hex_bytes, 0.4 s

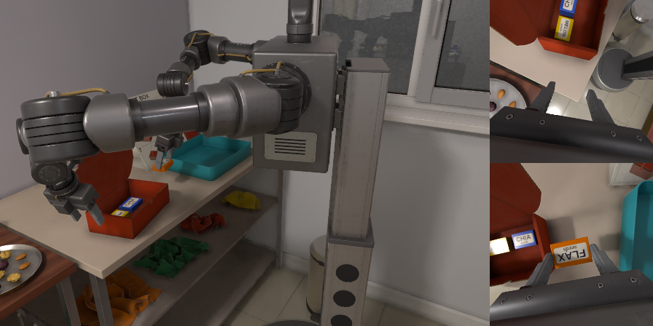R -290 530 1229, -31 95 9, 28 0 96, 69. L -409 519 841, 11 91 39, 96 1 -28, 60. Base. Camera 649, 0 40 92, 100 1 0

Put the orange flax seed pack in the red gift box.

7FF2728048008008005FC7FC800800800800800744800800800
